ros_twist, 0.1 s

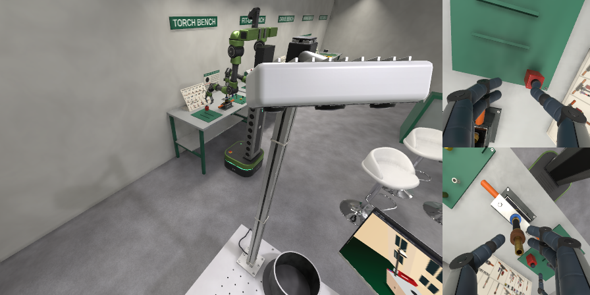R 430 -104 1046, -3 3 -100, -77 64 4, 36, tips 0 -27 145, 12 26 146, -12 26 146. L 508 163 913, -1 -1 -100, 99 14 -1, 47, tips 0 32 146, 12 -32 146, -12 -31 146. Base. Camera -1060 1830 1866, 51 -63 -59, -77 -64 1

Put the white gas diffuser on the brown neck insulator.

right_twist: {linear: {x: 0.001, y: 0.004, z: 0.024}, angular: {x: 0.00, y: 0.00, z: 0.00}}
right_gripper: {position: 0.037}
right_thumb: {thumb_x: 0.000, thumb_y: 0.000, thumb_z: 0.000}
right_index: {index_x: 0.000, index_y: 0.000, index_z: 0.000}
right_middle: {middle_x: 0.000, middle_y: 0.000, middle_z: 0.000}
left_twist: {linear: {x: 0.000, y: 0.000, z: 0.000}, angular: {x: 0.00, y: 0.00, z: 0.00}}
left_gripper: {position: 0.047}
left_thumb: {thumb_x: 0.000, thumb_y: 0.000, thumb_z: 0.000}
left_index: {index_x: 0.000, index_y: 0.000, index_z: 0.000}
left_middle: {middle_x: 0.000, middle_y: 0.000, middle_z: 0.000}
cmd_vel: {linear: {x: 0.000, y: 0.000}, angular: {z: 0.00}}
